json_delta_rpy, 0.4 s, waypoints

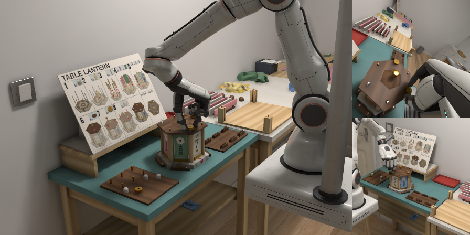R 478 45 169, 0 0 -100, -34 -94 0, 14, tips 20 41 176, 24 89 178, 10 63 99, -14 58 89, -31 58 79. Base. Camera -338 1160 720, 58 -73 -35, -79 -61 -3

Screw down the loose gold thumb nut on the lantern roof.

{"arm": {"position": {"x": -0.3, "y": -0.1, "z": -0.1}, "grip": 0.00, "thumb": {"thumb_x": -15.0, "thumb_y": 11.9, "thumb_z": 0.4}, "index": {"index_x": 14.6, "index_y": -11.0, "index_z": -0.1}, "middle": {"middle_x": 0.0, "middle_y": -0.1, "middle_z": -0.4}, "ring": {"ring_x": 0.0, "ring_y": 0.0, "ring_z": 0.2}, "little": {"little_x": 0.6, "little_y": 0.1, "little_z": -0.5}}}
